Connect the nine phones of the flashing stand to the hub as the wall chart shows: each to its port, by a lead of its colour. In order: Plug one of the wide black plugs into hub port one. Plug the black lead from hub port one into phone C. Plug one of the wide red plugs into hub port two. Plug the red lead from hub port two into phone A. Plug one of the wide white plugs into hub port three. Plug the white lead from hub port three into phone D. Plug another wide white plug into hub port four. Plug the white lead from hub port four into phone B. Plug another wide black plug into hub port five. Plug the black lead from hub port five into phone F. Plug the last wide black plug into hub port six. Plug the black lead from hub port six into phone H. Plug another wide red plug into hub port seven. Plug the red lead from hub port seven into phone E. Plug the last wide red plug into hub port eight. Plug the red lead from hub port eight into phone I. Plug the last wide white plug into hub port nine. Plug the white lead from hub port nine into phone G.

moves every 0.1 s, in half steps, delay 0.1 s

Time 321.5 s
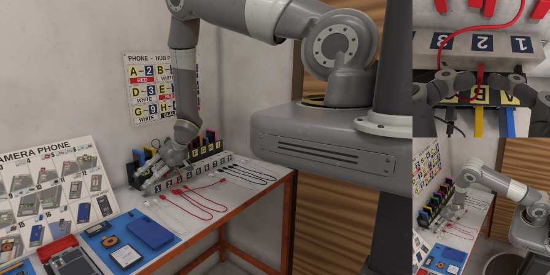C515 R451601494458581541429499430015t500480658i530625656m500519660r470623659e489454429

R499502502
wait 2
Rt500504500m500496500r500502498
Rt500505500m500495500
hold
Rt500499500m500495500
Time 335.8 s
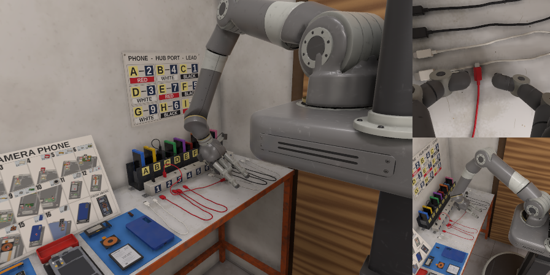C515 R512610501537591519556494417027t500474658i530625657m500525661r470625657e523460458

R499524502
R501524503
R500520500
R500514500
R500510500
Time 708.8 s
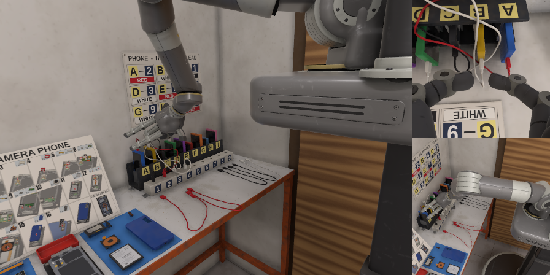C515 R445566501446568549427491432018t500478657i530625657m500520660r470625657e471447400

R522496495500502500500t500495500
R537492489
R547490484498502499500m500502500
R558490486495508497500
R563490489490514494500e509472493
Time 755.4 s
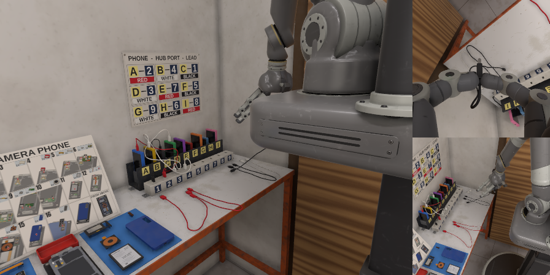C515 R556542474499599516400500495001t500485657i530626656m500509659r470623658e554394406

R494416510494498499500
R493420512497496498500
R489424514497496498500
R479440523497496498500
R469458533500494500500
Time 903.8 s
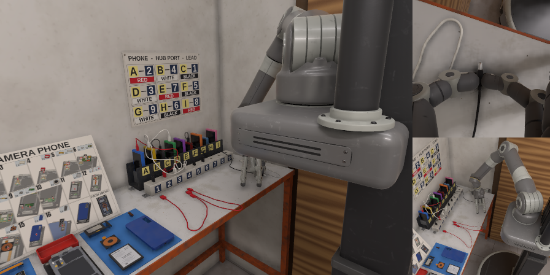C515 R554615508522596483448497415001t500485657i530608670m500510659r470625656e573469474

R500466500
R500464500
R500476500
hold
hold
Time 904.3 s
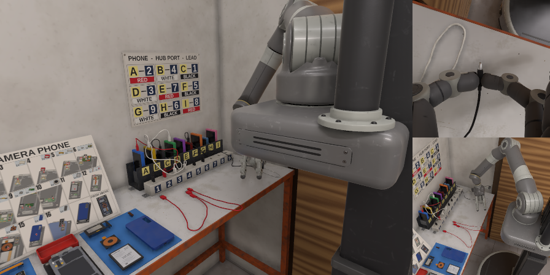C515 R554607508522596483448497414001t500485657i530608670m500510659r470625656e574462472

hold
Ri500505496
hold
hold
Ri500505496
hold
Ri500505496
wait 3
Ri500505496
hold
hold
Ri500505496
hold
hold
Ri500505496
hold
hold
Ri500505497
hold
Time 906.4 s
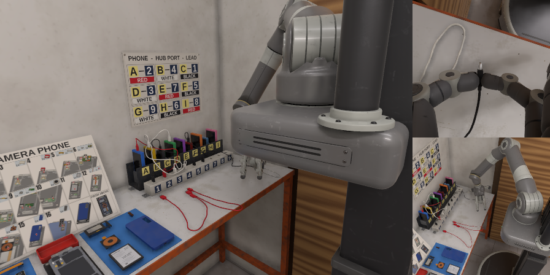C515 R554607508522596483448497415001t500485657i530605672m500510659r470625656e574462472

hold
Ri500505496
Ri500505496
Ri500505496
Ri500505496
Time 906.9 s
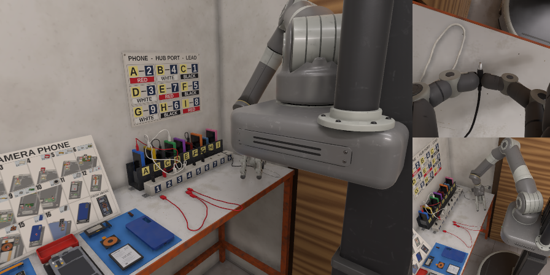C515 R554607508522596483448497415001t500485657i530609670m500510659r470625656e574462472

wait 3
Re478490501
Re457480502
Re455480501
Re458482500
R501500498e458486500
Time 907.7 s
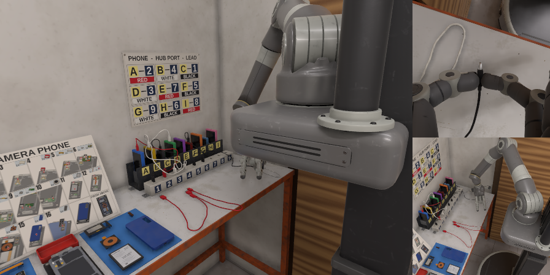C515 R554607508522596483448497415001t500485657i530608670m500510659r470625656e567459473

Re461486500
R499496497502504501500
R499494495503508502500
R500490488507512504500
R499486483511518504500
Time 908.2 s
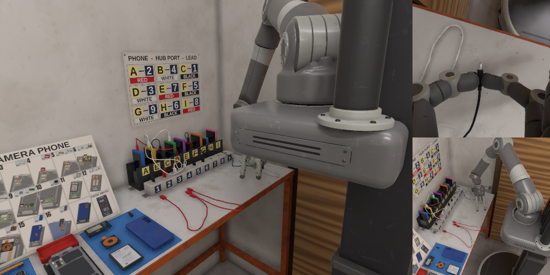C515 R554607508521596484445498416001t500485657i530608670m500510659r470625656e560455472

R498482476513526505500
R498478473512530507500
R499476474511530509500
R500478472513530510500
R500478472513532510500
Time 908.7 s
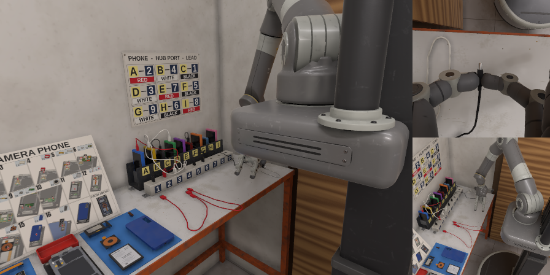C515 R553602502512599491427503432001t500485657i530608670m500510659r470625656e563445467

R499480471510532511500
R500486469510530511500
R504492470511530509500
R506502466513530506500
R508512463515528502500
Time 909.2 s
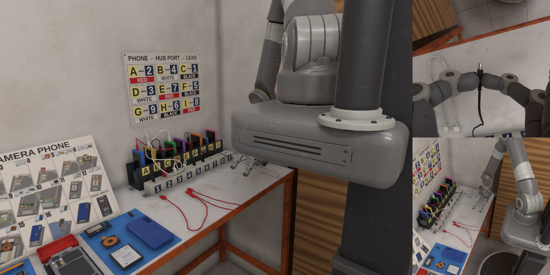C515 R553597494502600501409502458001t500485657i530608670m500510659r470625656e564436461

R512520461517528503500
R515522460517528503500
R518522459517530503500e427520510
R517522461518528501500e441528513
R516524461517526503500e461534518
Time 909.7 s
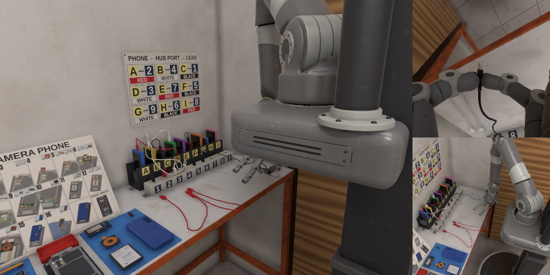C515 R557602483501599516401503486001t500485657i530608670m500510659r470625656e546436462

R516524465516522505500e479540523
R513524471517510506500e503544525
R509524477516498508500e524546526
R507526485515488509500
R505526491514478511500
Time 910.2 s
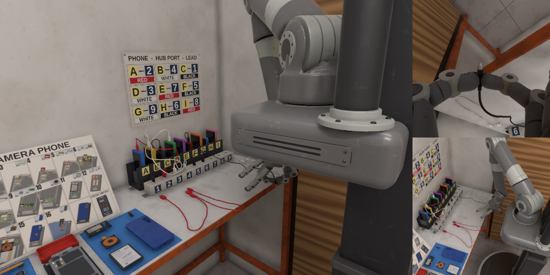C515 R560609475499595531400498501001t500485657i530608670m500510659r470625656e544447469

R503524495516472512500
R502524497516470512500
R502526497517470510500
R501526498520470510500
R501526498520472510500i500505496
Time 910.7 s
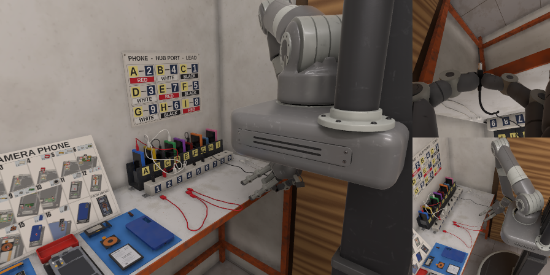C515 R561616474480589542404490475001t500485657i530608670m500510659r470625656e558462475

R502524497520472510500
R502524497523472509500
R503526499524474507500i500505496
R503526499524476507500
R501526498524476507500
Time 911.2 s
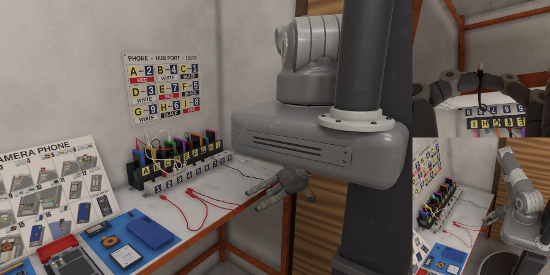C515 R561623473461577551415491448001t500485657i530607671m500510659r470625656e572480477

R501528498524478507500
R499534502520482505500
R494542506516486505500
R489548510510490503500
R488548512504496500500
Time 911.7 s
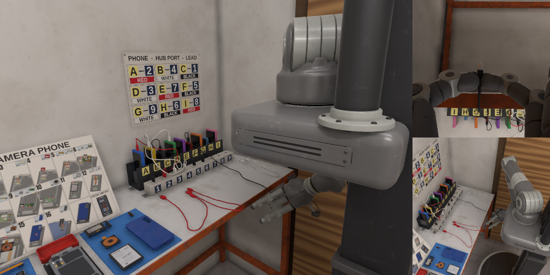C515 R560632474446563556427498432001t500485657i530607671m500510659r470625656e582498474

R487544513
R489534510
R495522504500500500500
R497510501
hold
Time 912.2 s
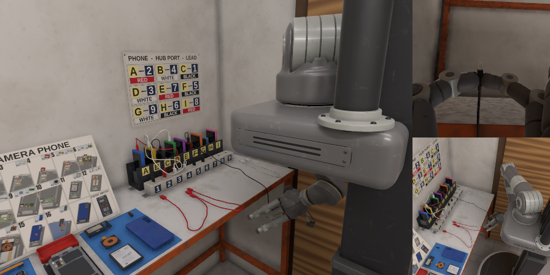C515 R557642477444561556428499430001t500485657i530607671m500510659r470625656e581509473

R499500502
hold
R500500500
hold
Rt500507496i500503498m500488493
Rt500501500i500501500m500498500
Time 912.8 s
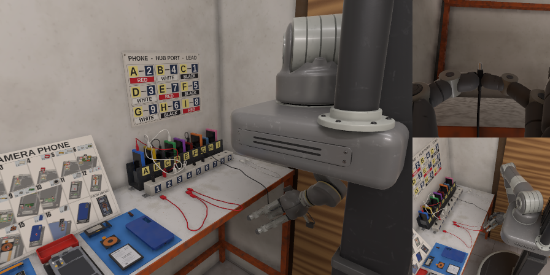C515 R557643477445561556428499430001t500485657i530607671m500510659r470625656e581509473

Rt500499500m500501500
Rt500497500m500502500
Rt500496500i500499500m500503499
Rt500492501i500504498m500508499
Rt500485502i500511492m500516500
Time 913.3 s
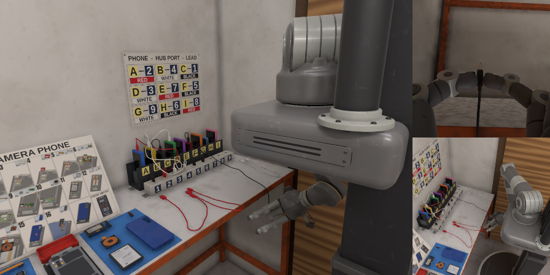C515 R557643477445562556428499430007t500482657i530607671m500513660r470625656e581509473

Rt500489501i500514489m500513500
Rt500493501i500513490m500509501
Rt500498500i500509493
hold
Ri500502498
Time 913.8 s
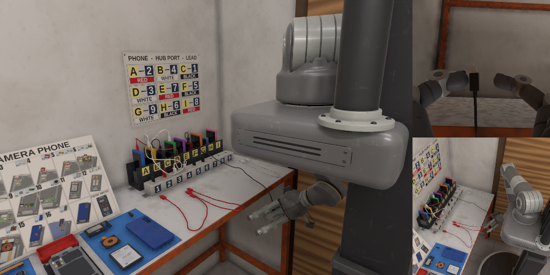C515 R557643477445562556428499430033t500470658i530623659m500527660r470625656e581509473

hold
hold
Ri500503497
hold
Ri500504496
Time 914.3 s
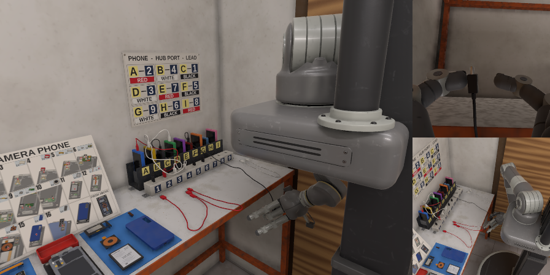C515 R557643477445562556428499430034t500470658i530622660m500527660r470625656e581509473

hold
Ri500504496
Ri500503497
hold
hold
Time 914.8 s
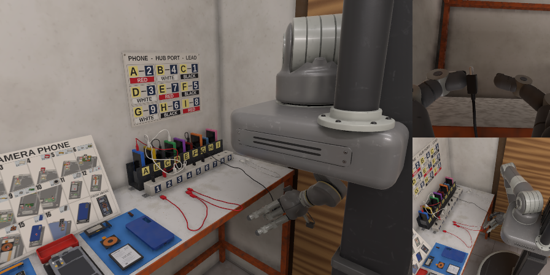C515 R557643477445562556428499430034t500470658i530622660m500527660r470625656e581509473

hold
R506500494m500499500
R512498488t500504498i500502498m500494498r500497502
R515494486498494496500t500504500i500504497m500497500r500499501
R519488488495486492500t500505498i500503498m500494497r500498502
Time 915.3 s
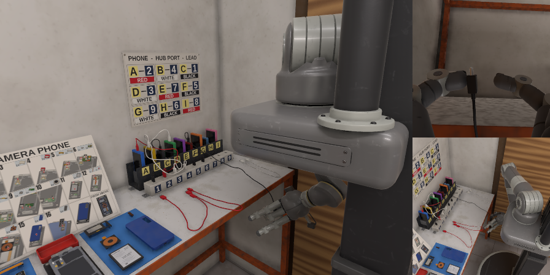C515 R558642476445562556428499430032t500471658i530621661m500526660r470625657e582509473

R514478497495476490500t500501501i500504496m500500501r500501499
R508472502494470487500t500501499i500501499m500495499r500498501
R506472506491466488500t500500501i500501499m500502502r500501499
R506472506491466488500i500504496
R504478505493472491500i500504496m500503501
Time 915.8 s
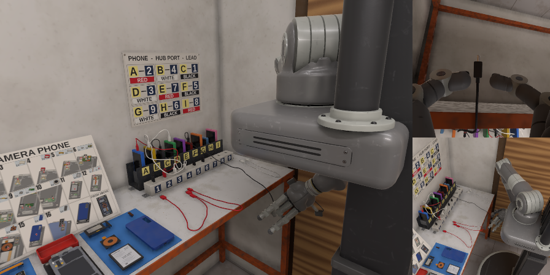C515 R562637474440570539447501415023t500474657i530622660m500521659r470623658e570500477

R502484504496482495500
R502492504498490496500i500504496
Ri500503497
hold
hold
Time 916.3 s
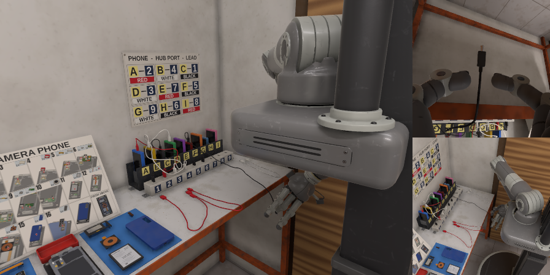C515 R562633475439574526461500408026t500474658i530622660m500524660r470625657e562495479

R501500498498502496500
R499502497495504490500
R498506499491508480500i500503497
R497508501488510474500
R496508500486510473500
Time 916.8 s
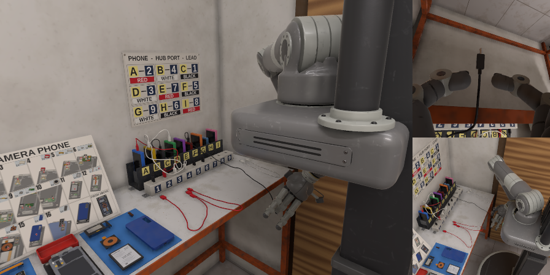C515 R563634475446580525457500409026t500474658i530621661m500524660r470625657e556493479

R497508498486510473500i500503497
R498506499490508478500
R498502499495506485500i500503497
R501500498497504493500i500503497
Ri500503497
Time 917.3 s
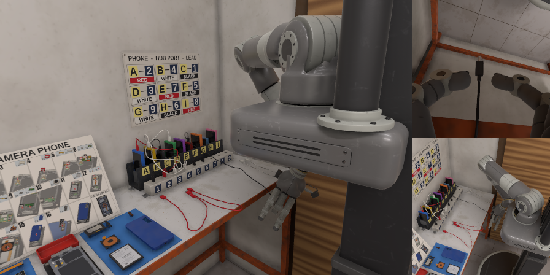C515 R562636474466592520450501413026t500474658i530619662m500524660r470625657e537489478

Ri500503497
Ri500503497
hold
Ri500505496
R499502502499498497500i500506495
R498506503497498493500
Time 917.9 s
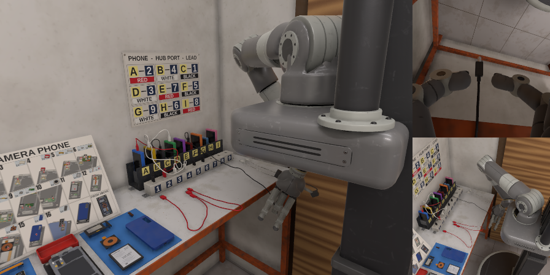C515 R563636474467592520450500414026t500474658i530617664m500524660r470625657e537488478

R495508504494498487500i500505496
R492510505490496482500i500505496
R491510507491496483500i500505496
R492508505496498488500i500504497
R496504502497500493500
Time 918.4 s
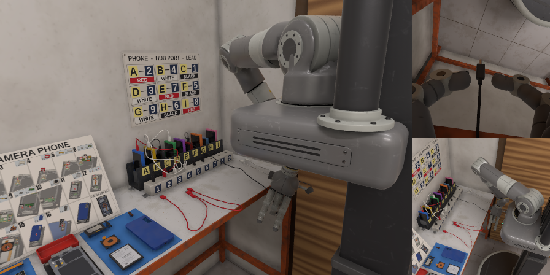C515 R561639475478597513453501412026t500474658i530623659m500524660r470625657e525489476

hold
hold
hold
Rt500505500m500495500
hold
Rm500495500
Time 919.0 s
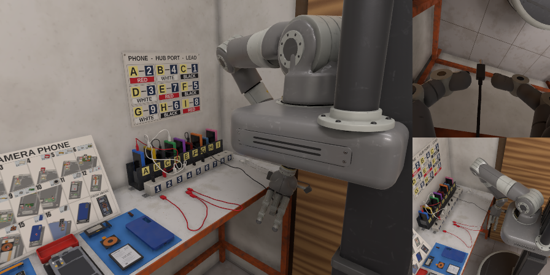C515 R561639476480597512452501412023t500476658i530624658m500522660r470625657e523488475

Rt500504500m500495500
Rm500495500
Rt500503500m500495500
Rt500504500m500495500
Rt500504500m500495500
